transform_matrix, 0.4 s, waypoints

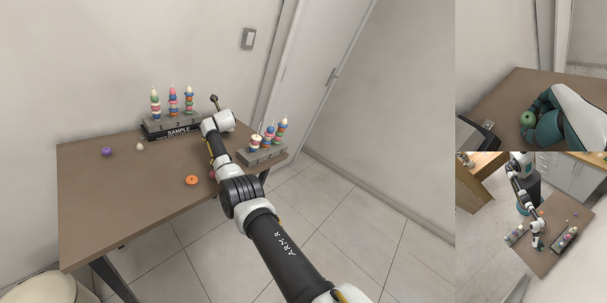R 838 -437 17, 66 16 -73, 24 -97 0, 14, tips 15 27 124, 15 68 125, 6 43 73, -10 40 65, -21 39 59. Base. Head -32 24. Camera 208 -53 430, 64 -49 -60, -51 -85 14
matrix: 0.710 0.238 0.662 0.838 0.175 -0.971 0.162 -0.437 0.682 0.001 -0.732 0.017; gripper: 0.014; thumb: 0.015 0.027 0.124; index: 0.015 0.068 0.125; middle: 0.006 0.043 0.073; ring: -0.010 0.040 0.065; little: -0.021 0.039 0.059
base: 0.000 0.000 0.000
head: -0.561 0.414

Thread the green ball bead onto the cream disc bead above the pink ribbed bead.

matrix: 0.710 0.247 0.660 0.827 0.180 -0.969 0.169 -0.442 0.681 -0.001 -0.732 0.046; gripper: 0.000; thumb: 0.016 0.039 0.122; index: 0.017 0.056 0.123; middle: 0.006 0.043 0.069; ring: -0.010 0.040 0.060; little: -0.020 0.039 0.054
head: -0.563 0.415
